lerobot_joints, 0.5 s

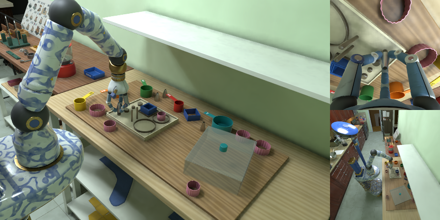R joints 13 22 23 116 -12 44 -80, 456 49 920, 0 1 -100, -13 99 1, 17, tips 0 -16 146, 14 8 146, -14 8 147. Torso joints 517. Base. Camera -218 -804 1585, 65 55 -52, 68 -73 6
{"j1.pos": 13.2, "j2.pos": 21.5, "j3.pos": 23.5, "j4.pos": 116.3, "j5.pos": -11.6, "j6.pos": 44.4, "j7.pos": -80.4, "grip.pos": 12, "thumb_x.pos": 0.0, "thumb_y.pos": -15.7, "thumb_z.pos": 146.0, "index_x.pos": 14.3, "index_y.pos": 8.3, "index_z.pos": 146.3, "middle_x.pos": -14.5, "middle_y.pos": 8.2, "middle_z.pos": 146.5, "t1.pos": 516.8, "forward.pos": 0.0, "left.pos": 0.0, "turn_left.pos": 0.0}

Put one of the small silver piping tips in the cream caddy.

{"j1.pos": 13.0, "j2.pos": 22.1, "j3.pos": 23.2, "j4.pos": 117.2, "j5.pos": -12.0, "j6.pos": 42.3, "j7.pos": -80.0, "grip.pos": 1, "thumb_x.pos": 0.0, "thumb_y.pos": -7.9, "thumb_z.pos": 142.6, "index_x.pos": 3.7, "index_y.pos": 2.3, "index_z.pos": 141.1, "middle_x.pos": -3.6, "middle_y.pos": 2.1, "middle_z.pos": 141.2, "t1.pos": 516.8, "forward.pos": 0.1, "left.pos": 0.0, "turn_left.pos": 0.0}
